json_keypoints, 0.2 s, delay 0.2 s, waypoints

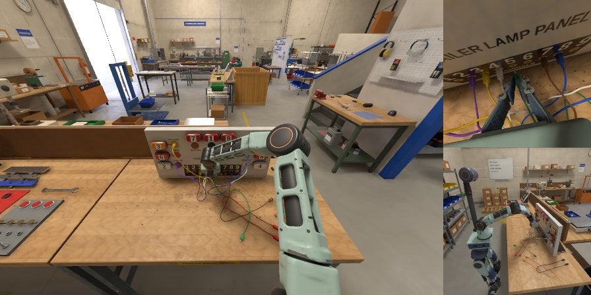R 669 191 79, 49 -1 -87, 1 -100 1, 13. Base. Head 0 34. Camera 9 135 728, 83 0 -56, 0 -100 0
{"arm": {"points": [610.6, 191.9, 183.7, 669.3, 207.3, 78.8, 669.5, 174.5, 79.2]}, "base": [0.0, 0.0, 0.000], "head": [0.000, 0.595]}

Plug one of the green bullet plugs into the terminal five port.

{"arm": {"points": [610.1, 191.4, 180.9, 668.6, 200.5, 76.1, 668.8, 180.5, 76.3]}, "base": [-0.3, -0.1, 0.000], "head": [-0.010, 0.597]}
